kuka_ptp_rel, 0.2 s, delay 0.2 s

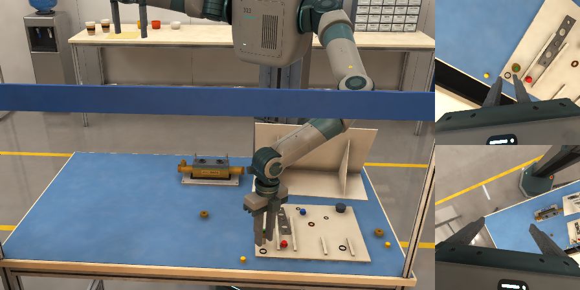R joints 112 80 -80 127 -67 112 -128, 384 -435 519, 0 0 -100, 0 100 0, 128. L joints 66 37 -91 65 -101 68 -80, 690 336 58, 0 -1 -100, -93 36 0, 31. Torso joints 930. Base. Camera 1619 788 889, -74 -49 -45, -55 83 0

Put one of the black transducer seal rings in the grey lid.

L: PTP_REL {A1 -0.54, A2 -0.55, A3 -0.01, A4 -1.05, A5 -0.05, A6 -0.59, A7 -0.41}
